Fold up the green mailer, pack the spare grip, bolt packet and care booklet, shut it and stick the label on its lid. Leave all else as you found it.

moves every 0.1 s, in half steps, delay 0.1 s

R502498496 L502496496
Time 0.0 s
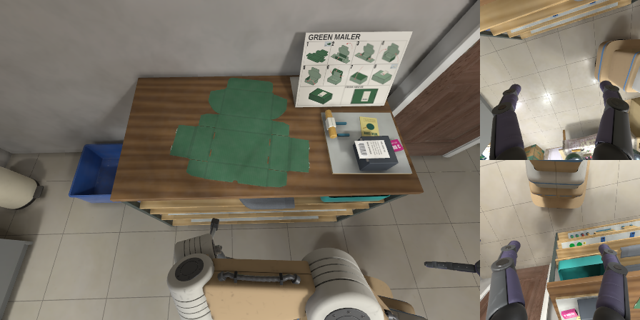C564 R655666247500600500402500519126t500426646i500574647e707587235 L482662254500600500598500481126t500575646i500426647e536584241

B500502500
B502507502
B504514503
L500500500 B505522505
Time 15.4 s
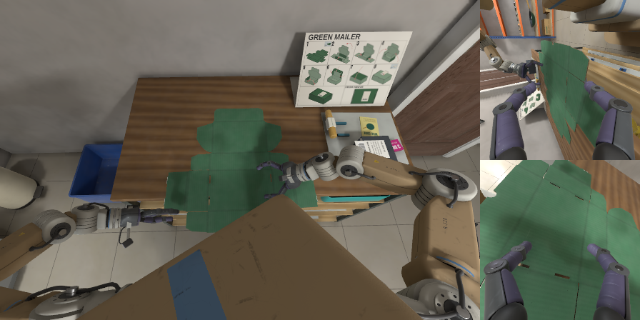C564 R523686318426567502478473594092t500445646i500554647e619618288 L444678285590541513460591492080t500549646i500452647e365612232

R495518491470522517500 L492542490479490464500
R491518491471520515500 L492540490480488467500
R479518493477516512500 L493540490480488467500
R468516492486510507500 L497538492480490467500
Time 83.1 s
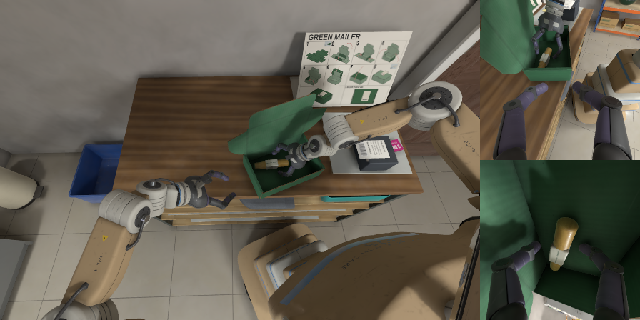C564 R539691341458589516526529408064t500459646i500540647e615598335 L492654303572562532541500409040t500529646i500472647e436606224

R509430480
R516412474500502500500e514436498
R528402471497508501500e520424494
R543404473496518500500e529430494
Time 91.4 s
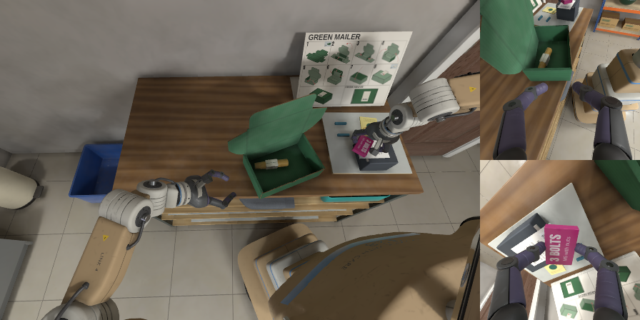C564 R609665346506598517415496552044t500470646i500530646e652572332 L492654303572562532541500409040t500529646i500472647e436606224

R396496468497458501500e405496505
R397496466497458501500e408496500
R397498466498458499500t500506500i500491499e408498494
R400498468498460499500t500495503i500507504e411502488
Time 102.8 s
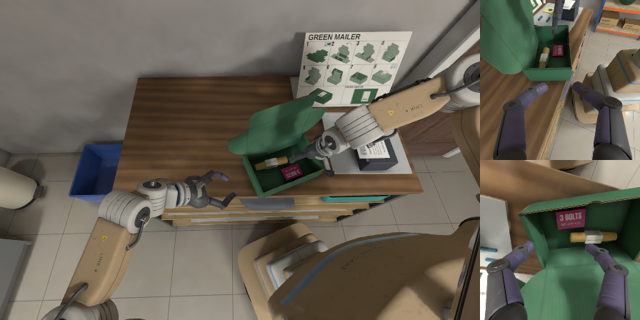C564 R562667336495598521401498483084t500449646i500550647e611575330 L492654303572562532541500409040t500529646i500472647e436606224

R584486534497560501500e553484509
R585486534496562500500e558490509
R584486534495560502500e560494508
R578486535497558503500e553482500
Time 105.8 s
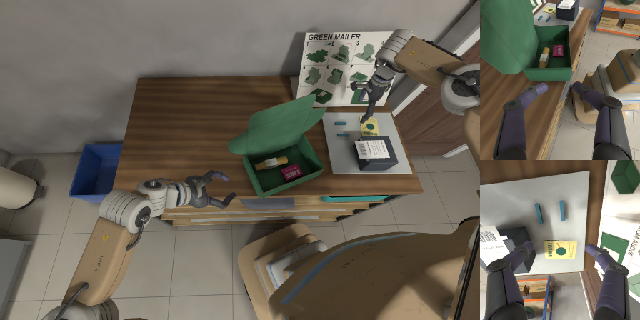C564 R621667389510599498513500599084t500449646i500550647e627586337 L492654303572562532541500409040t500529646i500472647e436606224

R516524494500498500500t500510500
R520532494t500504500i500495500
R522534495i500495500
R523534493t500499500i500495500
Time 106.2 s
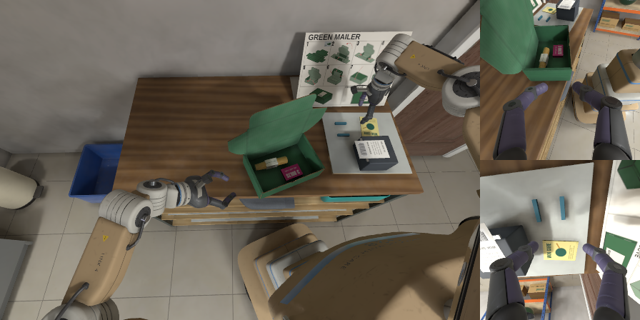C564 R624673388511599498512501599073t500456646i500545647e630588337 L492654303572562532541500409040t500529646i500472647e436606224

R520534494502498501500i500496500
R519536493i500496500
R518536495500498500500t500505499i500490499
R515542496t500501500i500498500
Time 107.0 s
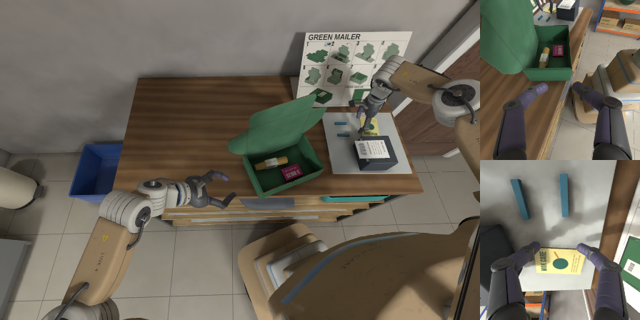C564 R630690388511599498511501599060t500460646i500537646e634599338 L492654303572562532541500409040t500529646i500472647e436606224

Re490516498
hold
Ri500503501
R505500494i500504501
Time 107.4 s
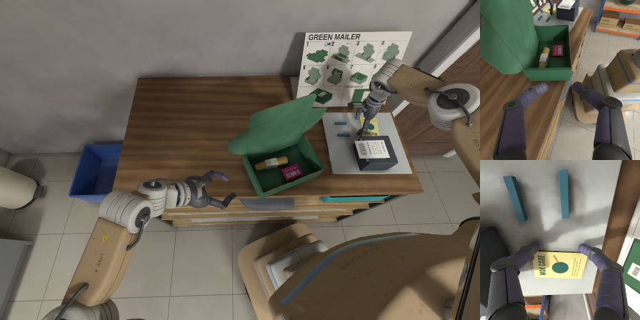C564 R630692388511599499511500599062t500459646i500538646e633602338 L492654303572562532541500409040t500529646i500472647e436606224

R519500493500498500500
R538500493500496500500t500499500i500505501
R554500492500494500500
R561500490498494499500i500504501e532508497
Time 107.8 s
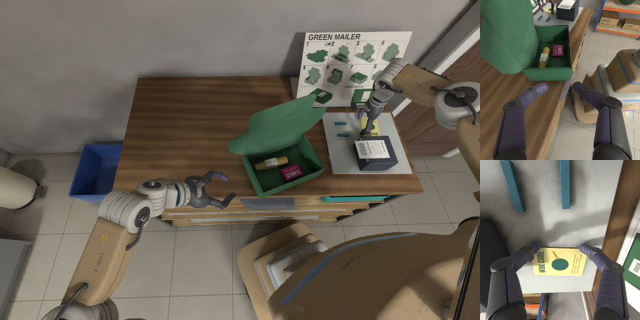C564 R634692388510599499509500600065t500459646i500540646e637601338 L492654303572562532541500409040t500529646i500472647e436606224

R565500492498494499500
R563500491498494499500
R564500489498494499500i500501501
R564500489498494499500t500503500i500496500
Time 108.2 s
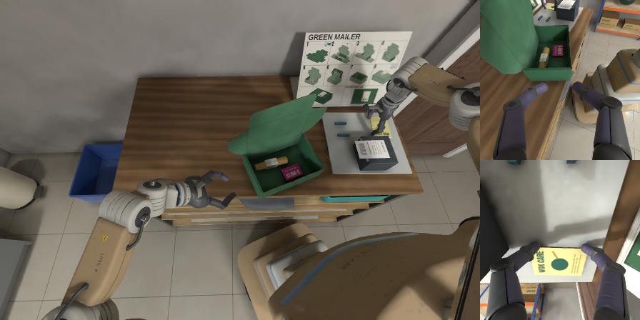C564 R646692388510599500504500600068t500459646i500543647e645601338 L492654303572562532541500409040t500529646i500472647e436606224

R559502491498494499500t500507499i500490499
R550502492498494499500t500510499i500484498
R544500491498496499500t500506499i500488499
R535500492498498499500t500496501i500502501
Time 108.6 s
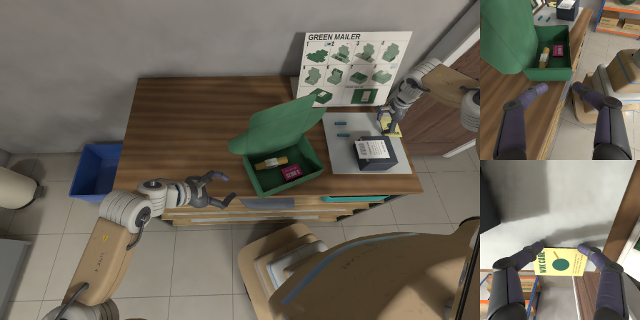C564 R657692387510599500499500600051t500466645i500534645e652601336 L492654303572562532541500409040t500529646i500472647e436606224

R520498494500498500500t500492501i500508501
R510498493
R504500495
hold
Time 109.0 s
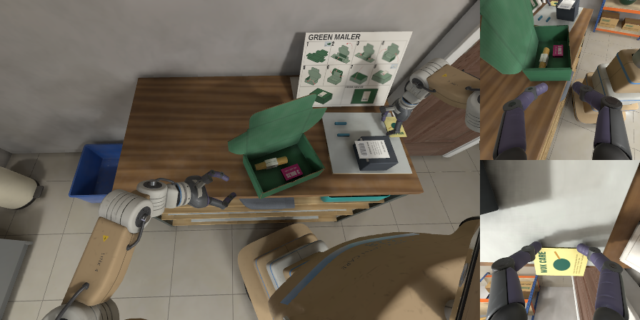C564 R660692387510599500498500600058t500461646i500536646e655601336 L492654303572562532541500409040t500529646i500472647e436606224

hold
R498488495i500504501
R498476495t500493502i500510502
R506472496t500485501i500520501
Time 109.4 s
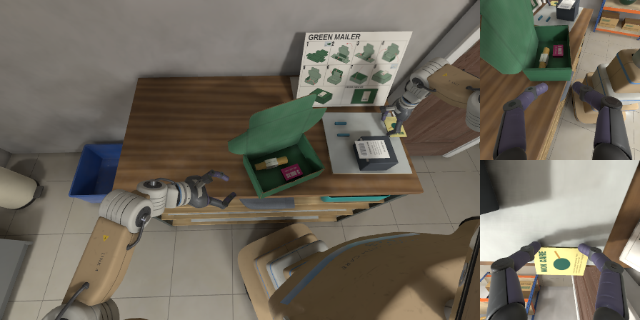C564 R660691387510599500498500600063t500459646i500539646e655600336 L492654303572562532541500409040t500529646i500472647e436606224

R514476498t500477500i500525500
R521486496i500520499
R525492498t500487499
R528496497t500493499
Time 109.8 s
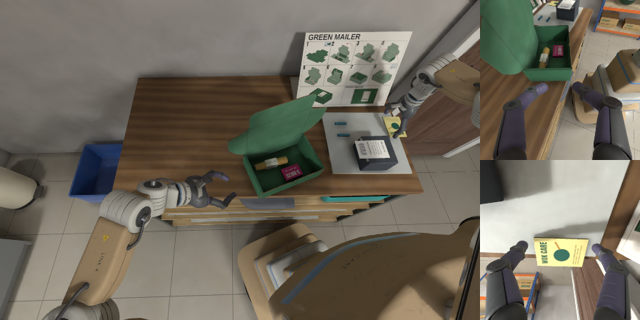C564 R663688387510599500498500600110t500437647i500564647e656598335 L492654303572562532541500409040t500529646i500472647e436606224

R528498497
R528498497t500499500i500501500
R527498499500498500500t500501500
R528498497
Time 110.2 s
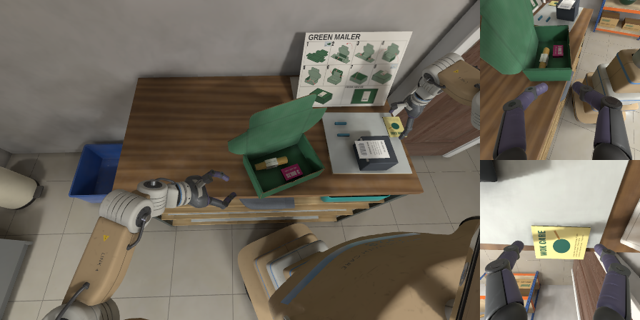C564 R669688387510599500498500600118t500432646i500566647e657599335 L492654303572562532541500409040t500529646i500472647e436606224

R528500497
R526502496
R523504497
R514512498
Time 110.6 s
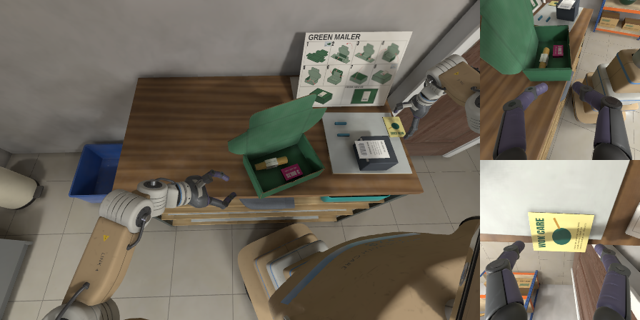C564 R675689388510599500498500600117t500433646i500566647e656602335 L492654303572562532541500409040t500529646i500472647e436606224

R504518495
R501522494
R500518496
R500512496
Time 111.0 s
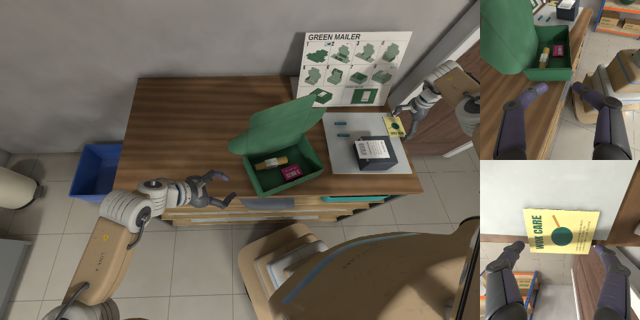C564 R676693388510599500498501600117t500433646i500566647e655606336 L492654303572562532541500409040t500529646i500472647e436606224

R498502495
hold
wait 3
R497494497
hold
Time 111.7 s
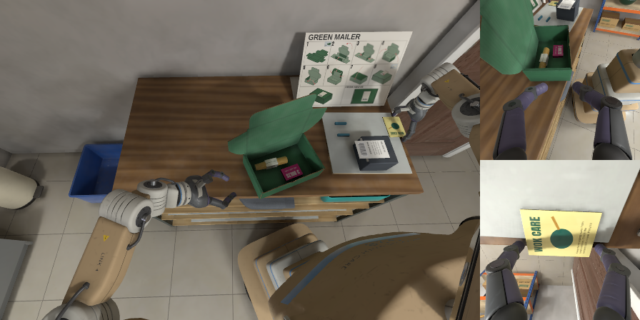C564 R676694388510599500497500600117t500433646i500566647e654608335 L492654303572562532541500409040t500529646i500472647e436606224

hold
hold
Rt500512500i500488500
hold
Rt500510500i500489500
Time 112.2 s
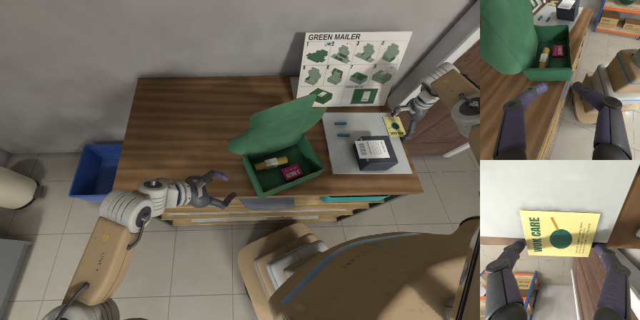C564 R676694388510599500497500600112t500436646i500564647e654608336 L492654303572562532541500409040t500529646i500472647e436606224

Rt500497501i500499501
Rt500501501i500492502
Rt500506501i500487502
Rt500508501i500489501
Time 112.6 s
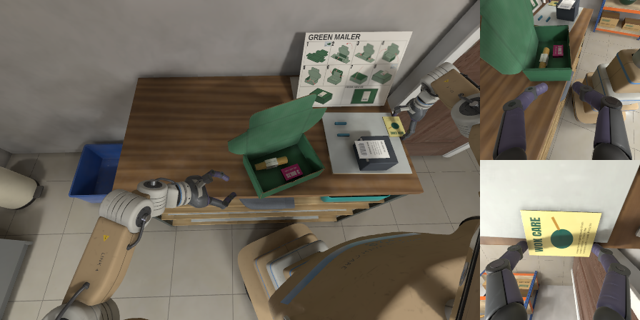C564 R676694388510599500497500600103t500439647i500559647e654608336 L492654303572562532541500409040t500529646i500472647e436606224

R498496495t500511501i500487501
R498492495
R499482493
R499472493i500486501
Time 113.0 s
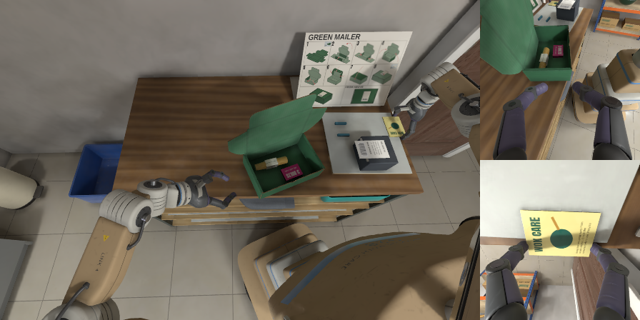C564 R676694388510599500497500600100t500441647i500557647e654607336 L492654303572562532541500409040t500529646i500472647e436606224

R497466492
R492450490
R482426485
R472408481500498500500
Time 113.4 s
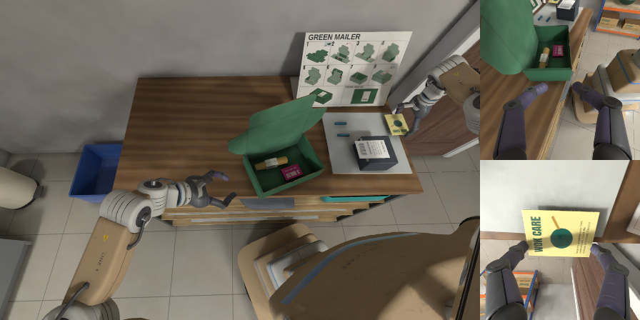C564 R675687388510599500497500600100t500441647i500557647e657601335 L492654303572562532541500409040t500529646i500472647e436606224

R461402476498494499500
R442414469498484499500
R421440462498470499500e524452480
R404464454500460500500e516460485
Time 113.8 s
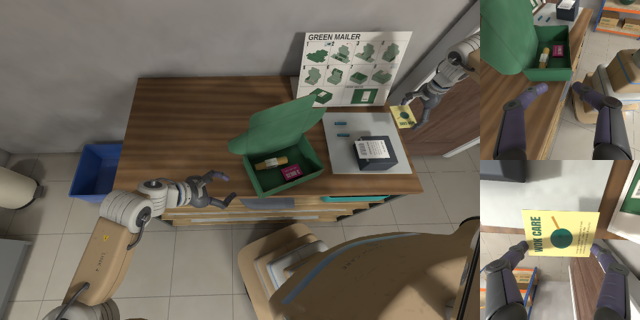C564 R667669384511599501492500600100t500441647i500557647e664587332 L492654303572562532541500409040t500529646i500472647e436606224

R397482451497454501500e501472492
R394492452497452501500e487478501
R394496454499452502500e473476505
R394498452499452502500e467482509
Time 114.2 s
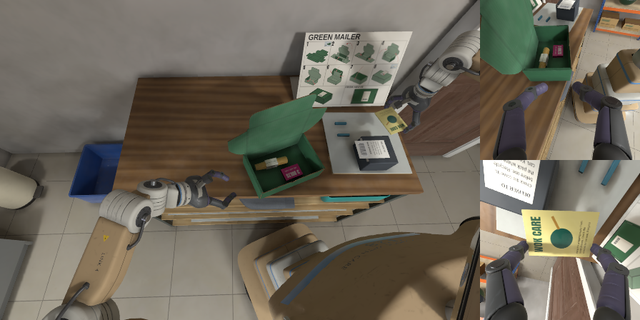C564 R647664375510599505461500592100t500441647i500557647e667580329 L492654303572562532541500409040t500529646i500472647e436606224

R393496451497450501500e459486512
R394496454497450501500e450484514
R395496455497452501500
R394496452499450502500
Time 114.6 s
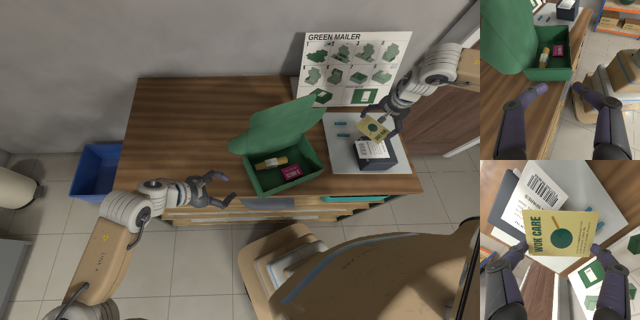C564 R625663366508599508432500573100t500441647i500557647e659576331 L492654303572562532541500409040t500529646i500472647e436606224

R396496453499450502500
R400496455499452502500
R395494455497452501500
R395494455497450501500e415490503
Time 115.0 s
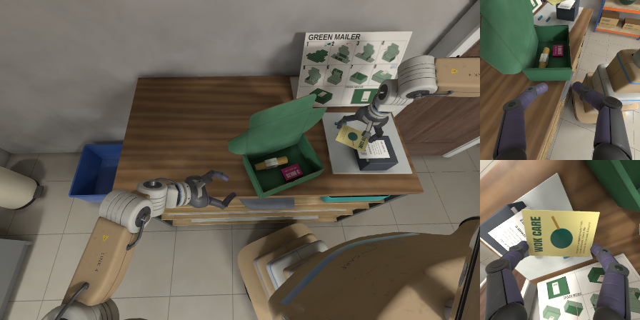C564 R603663357505599510411500545100t500441647i500557647e646574333 L492654303572562532541500409040t500529646i500472647e436606224

R397494456499450502500e416488497
R397494456499450502500e416490492
R399496456499452502500
R397496456499452502500
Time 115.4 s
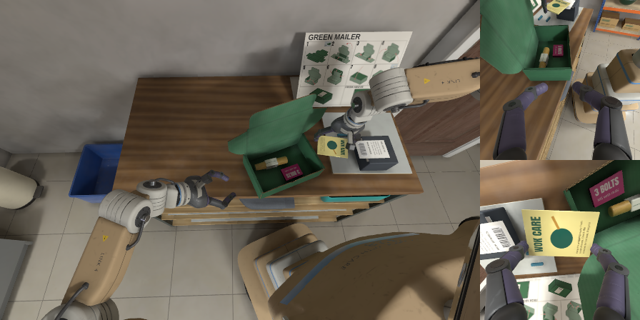C564 R581662348502599510401500511100t500441647i500557647e629571333 L492654303572562532541500409040t500529646i500472647e436606224

R399494456501452503500
R405502457502454501500
R411518460500456500500
R436534471499468502500
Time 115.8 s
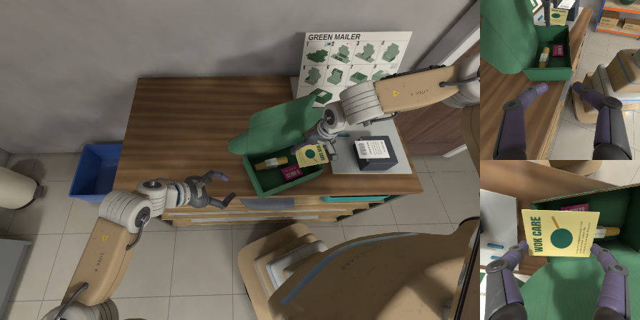C564 R559662339498599511403500476100t500441647i500557647e611572329 L492654303572562532541500409040t500529646i500472647e436606224

R471544487
R497538497501496503500
R506520501
hold
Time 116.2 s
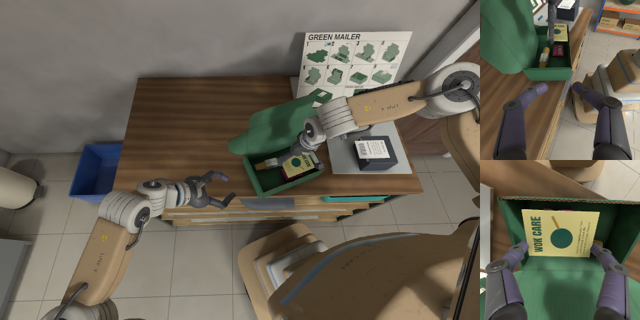C564 R550671336496599510408500462100t500441647i500557647e603578327 L492654303572562532541500409040t500529646i500472647e436606224

hold
hold
hold
hold
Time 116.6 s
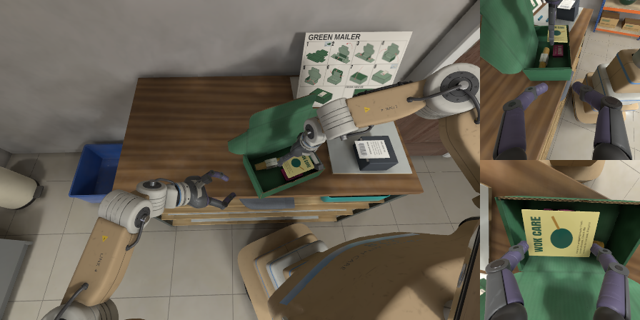C564 R550671336496599510408500462100t500441647i500557647e603578327 L492654303572562532541500409040t500529646i500472647e436606224

R506498501
hold
R506498501
R504498500
hold
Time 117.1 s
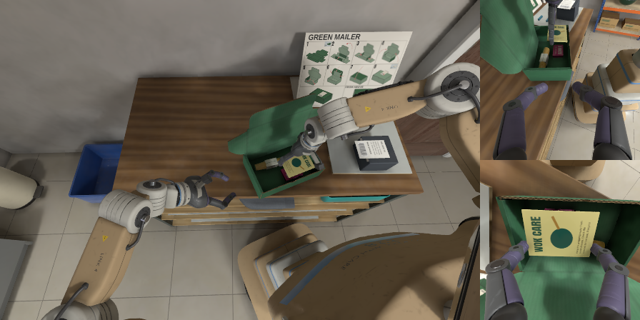C564 R551671336496599510408500462100t500441647i500557647e603578327 L492654303572562532541500409040t500529646i500472647e436606224

hold
R503512497
R503530497
R503554497
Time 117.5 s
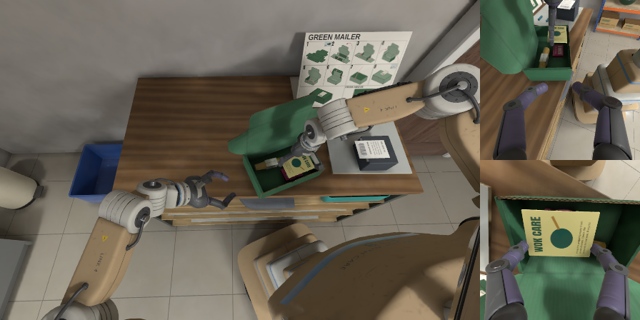C564 R551673336496599510408500462100t500441647i500557647e603579328 L492654303572562532541500409040t500529646i500472647e436606224

R503570499
R503570499
R503558497
R503540497
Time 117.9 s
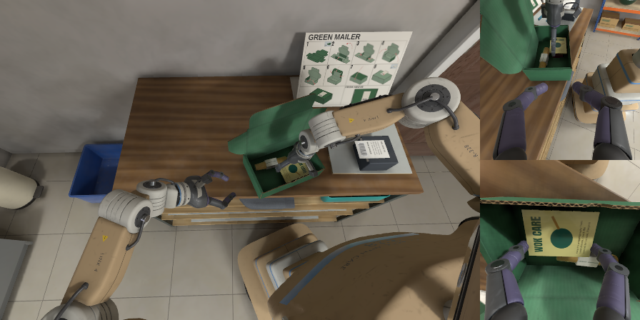C564 R551687336496599510407500462100t500441647i500557647e601588329 L492654303572562532541500409040t500529646i500472647e436606224

R503526499
R503512499
hold
R503498499
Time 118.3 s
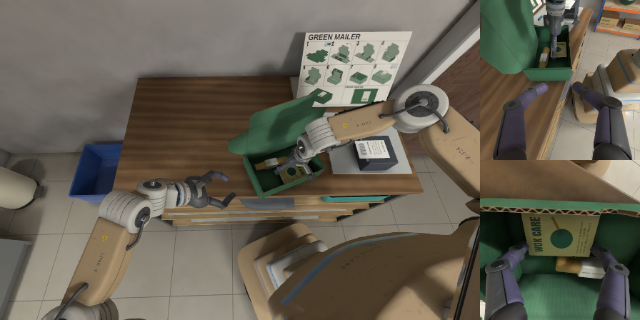C564 R551693336496599510408500462100t500441647i500557647e600593329 L492654303572562532541500409040t500529646i500472647e436606224

hold
Rt500507501i500490501 L504494502
Rt500502500i500497500 L497484516508502497500
Rt500499500i500501500 L490470533518504495500
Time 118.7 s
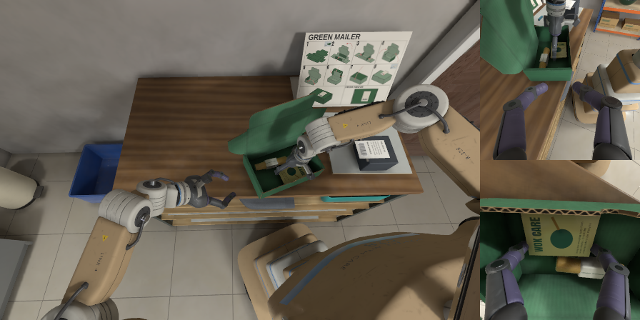C564 R551693336496599510408500462100t500441647i500558647e600593329 L492654304572561532541501409040t500529646i500472647e436606224

R503496499t500497500i500503500 L481456551526504492500
Rt500496500i500504500 L477446564532504488500
R503492499 L474442572534506487500
R502484501t500498500 L476442573535506490500
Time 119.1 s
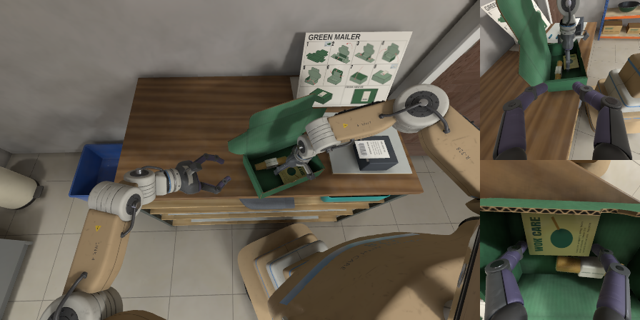C564 R551692336496599510408500462108t500437646i500561647e600593329 L488645315577549540538515409040t500529646i500472647e437606228

R500462504502500501500 L486444575539506491500
R498446510506500505500i500501500e507462499 L501448575544504496500
R490458517519500515500i500502500e514466502 L533464568544502505500
R485482524530502527500e522492510 L559480558544500514500
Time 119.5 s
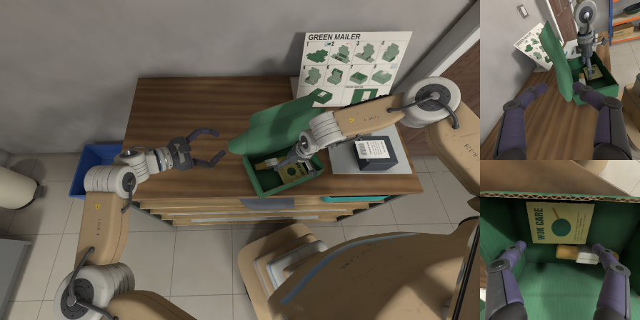C564 R550685338493599514408498462111t500435646i500563647e601588329 L485634332581533548535539415040t500529646i500472647e440606238

R483500523531502527500e519510511 L568492544535498514500
R485510518527502523500 L566494534527498512500
R494524508516502514500 L564496524521498512500
R499532502506500507500 L561496521519496511500
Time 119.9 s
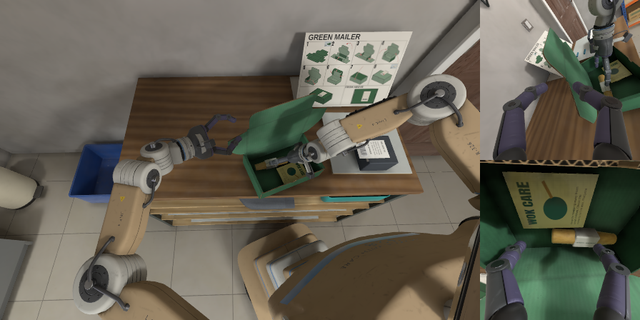C564 R546686343477591533408490462112t500435646i500564647e605588331 L498632341578528555530561427040t500529646i500472647e443610243

R502530501 L557498519523496513500e511514514
R503522499 L552500515530496516500e507512508
R506518496 L534500507543494522500
R504516495i500494501 L515500500555494525500
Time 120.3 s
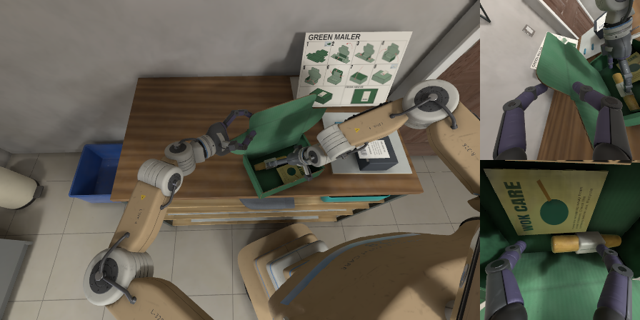C564 R546690344473590534408487462118t500435646i500570645e606593332 L509632345574525562524577441040t500529646i500472647e445613245

Ri500491502 L505500494562496528500
Ri500487503 L504502491565498527500
Ri500485504 L506504487565500527500
Ri500484505 L507506484567504526500
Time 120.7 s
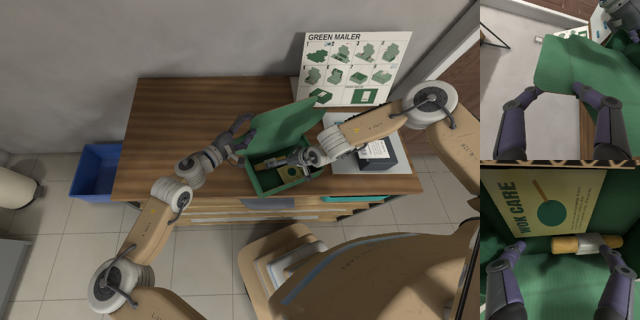C564 R545691343472590533408486462120t500435646i500572644e606593332 L510632344569509572508598480040t500529646i500472647e444619240

Ri500483505 L507506484566506528500t500500501
Ri500482505 L507508485566510528500
Ri500480505 L505508489563516531500i500501499
Ri500479505 L506510492559520534500i500501499
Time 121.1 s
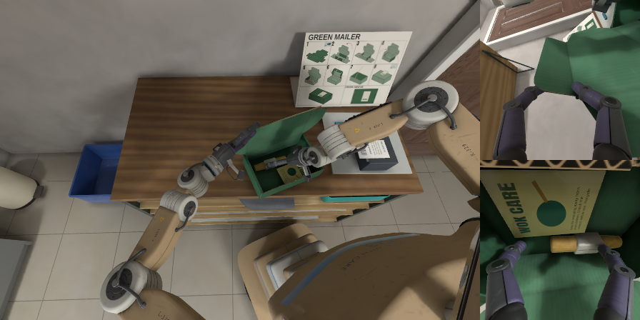C564 R545690343472590533409485462119t500435646i500571644e606593332 L511634341573491567489596525040t500527646i500471647e446627238

Ri500478505 L506512492555522534500i500502499
Ri500477505 L505516489546518530500t500503500
Ri500477505 L507534484t500503501
Ri500476505 L510554483502500501500t500504501e512524499
